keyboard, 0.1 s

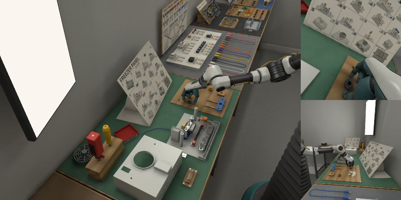R 190 912 1065, -6 99 -12, -89 0 45, 22, tips 15 21 124, 15 73 125, 6 44 74, -10 40 66, -21 38 59. Base. Camera 927, -2 64 76, 100 3 0

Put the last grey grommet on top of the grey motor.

> x7
